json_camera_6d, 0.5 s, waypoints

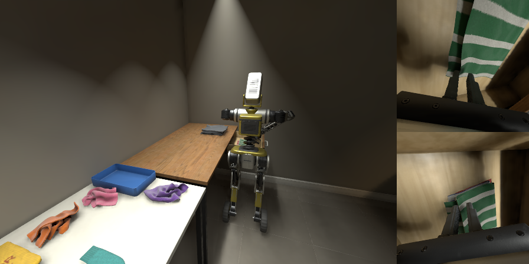R 562 153 1805, -48 78 40, -83 -55 8, 17. L 629 82 2027, -29 74 61, -88 -46 13, 17. Base. Camera 1430, -3 -96 -29
{"right": {"position": [0.562, 0.153, 1.805], "rotation": [-0.283, 0.291, -0.914, -0.830, -0.552, 0.081], "gripper": 0.017}, "left": {"position": [0.629, 0.082, 2.027], "rotation": [-0.376, 0.497, -0.782, -0.880, -0.455, 0.134], "gripper": 0.017}, "base": [0.000, 0.000, 0.000]}

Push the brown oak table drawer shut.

{"right": {"position": [0.583, 0.130, 1.791], "rotation": [-0.282, 0.294, -0.913, -0.895, -0.424, 0.140], "gripper": 0.017}, "left": {"position": [0.651, 0.061, 2.012], "rotation": [-0.327, 0.521, -0.788, -0.938, -0.279, 0.205], "gripper": 0.017}, "base": [0.000, 0.000, 0.000]}
